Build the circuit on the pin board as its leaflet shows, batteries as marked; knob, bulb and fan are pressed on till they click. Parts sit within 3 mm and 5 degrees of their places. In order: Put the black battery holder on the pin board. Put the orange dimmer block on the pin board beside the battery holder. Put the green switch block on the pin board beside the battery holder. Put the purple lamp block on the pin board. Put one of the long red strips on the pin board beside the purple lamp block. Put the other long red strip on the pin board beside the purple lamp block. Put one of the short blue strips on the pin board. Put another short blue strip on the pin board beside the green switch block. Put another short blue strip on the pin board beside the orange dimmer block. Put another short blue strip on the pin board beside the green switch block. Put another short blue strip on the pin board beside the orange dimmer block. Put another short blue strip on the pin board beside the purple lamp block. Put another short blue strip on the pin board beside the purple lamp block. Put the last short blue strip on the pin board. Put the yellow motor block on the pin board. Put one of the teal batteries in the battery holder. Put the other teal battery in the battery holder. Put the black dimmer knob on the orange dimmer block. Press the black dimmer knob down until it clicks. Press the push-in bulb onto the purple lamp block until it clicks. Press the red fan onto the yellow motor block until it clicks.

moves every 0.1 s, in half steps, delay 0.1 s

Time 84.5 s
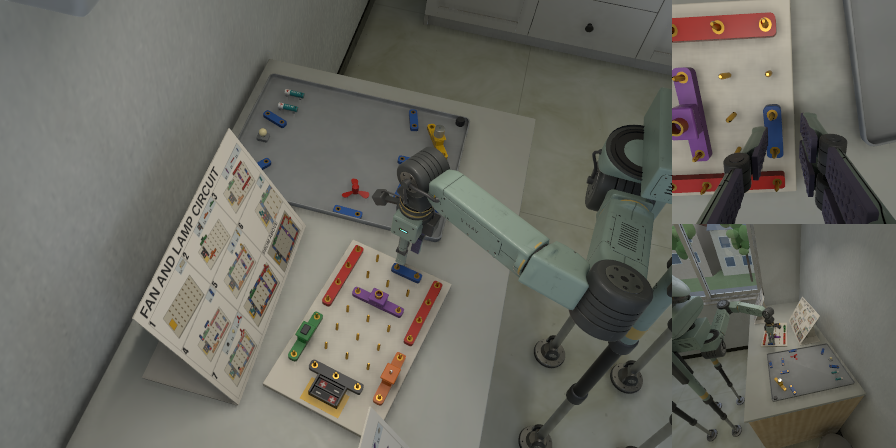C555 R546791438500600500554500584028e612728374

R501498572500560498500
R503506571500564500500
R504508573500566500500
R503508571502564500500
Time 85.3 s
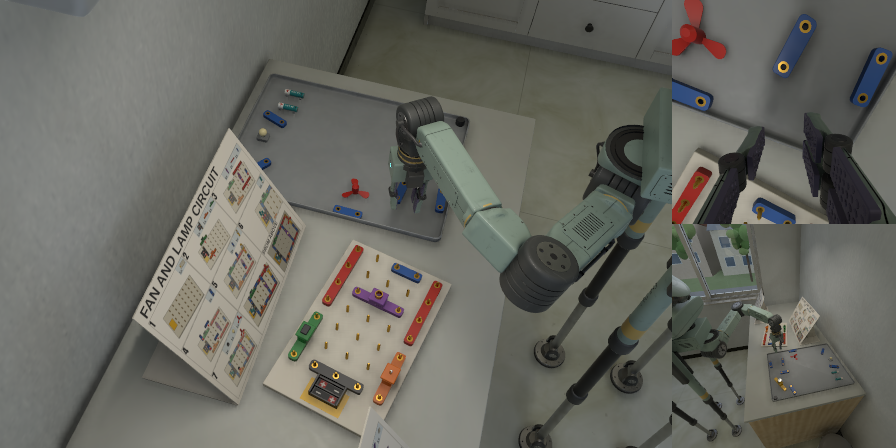C555 R547792470500600499600500505034e589732388

R503508571502562501500
R502512567500550502500
R502514559500532500500
R503510536500516500500
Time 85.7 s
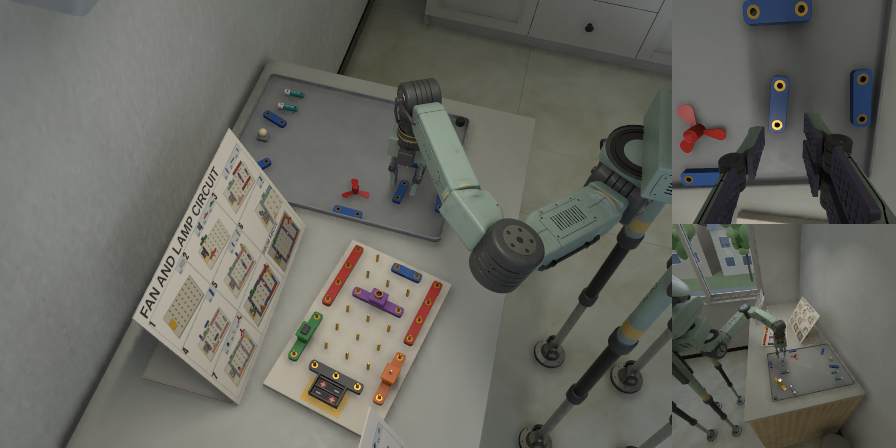C555 R548794485500600500594500465034e578735398

R501504512
hold
hold
R500520498
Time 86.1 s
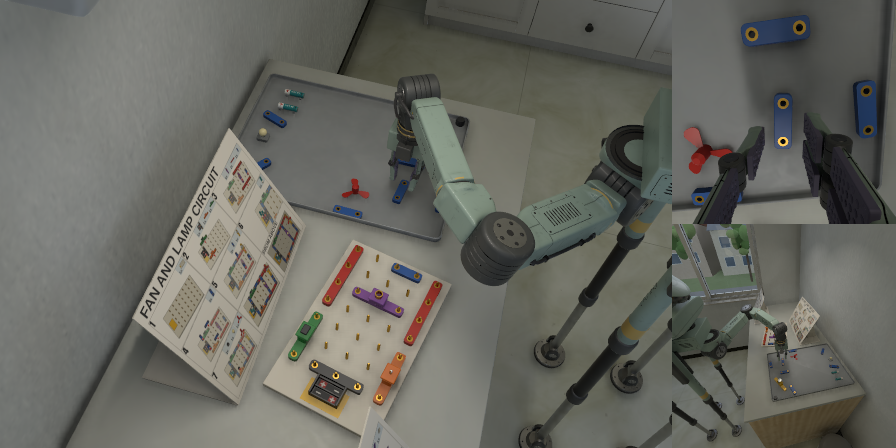C555 R548795488500600500592500461034e575736402

R500538498
R500540498
R500534500
R500526500
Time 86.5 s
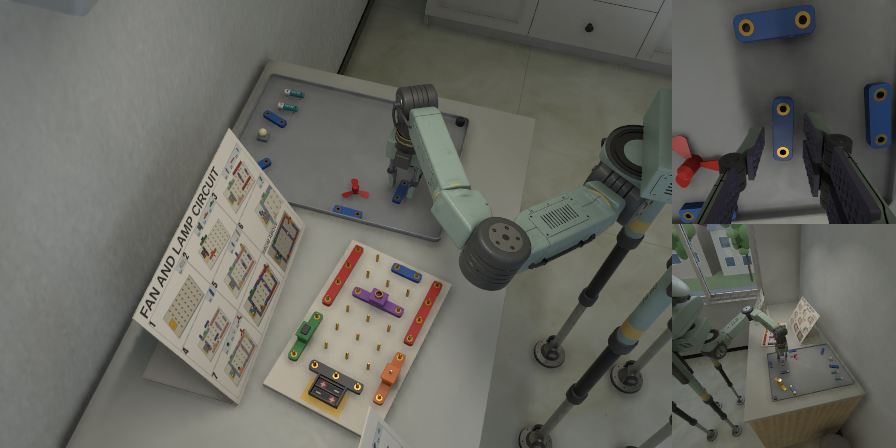C555 R548802487500600500592500461034e575739401

R500518500
R500510500
hold
hold
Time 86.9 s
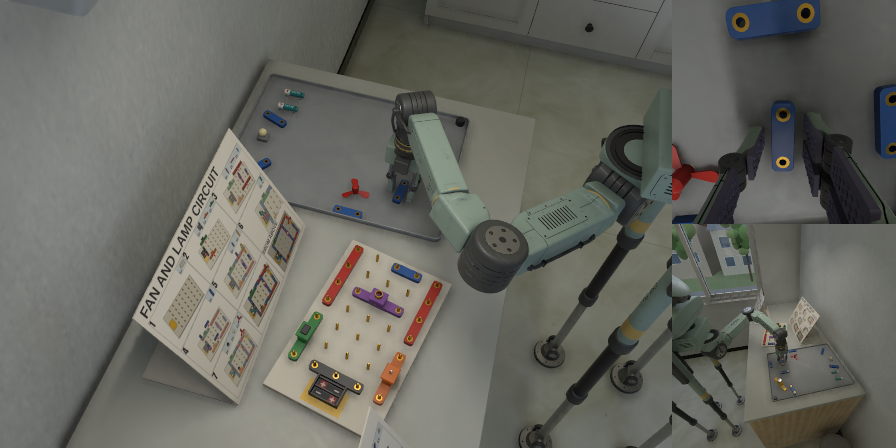C555 R548805487500600500592500461034e574741401

R500500500500500500477
hold
hold
hold
hold
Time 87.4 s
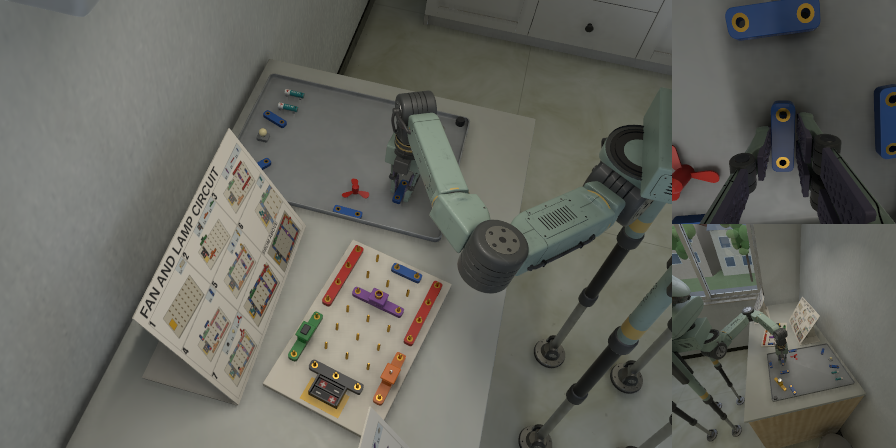C555 R548806487500600500592500461020e574741401

hold
hold
hold
R500498500
